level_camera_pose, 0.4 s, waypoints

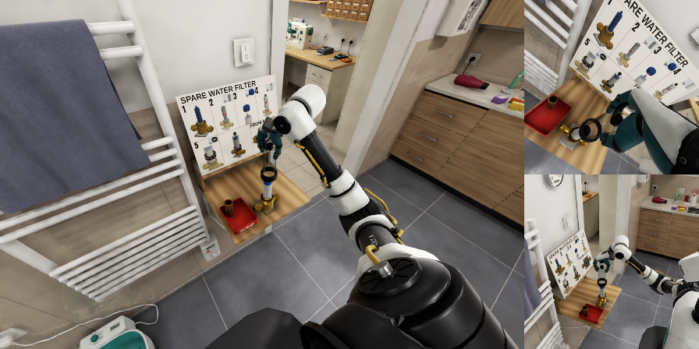R 28 408 534, 0 100 0, -64 0 77, 39, tips 15 19 124, 24 73 125, 6 74 125, -10 41 57, -22 41 51. Base. Head -35 43. Camera 684, 1 69 72, 100 -1 0
R507602383500600500436500577039t500500500i500500500m500500500r500500500l500500500 B500500500 E500500

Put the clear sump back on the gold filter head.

R506602382500600500436500577024t501518496i499491498m500490497r500502499l501499500
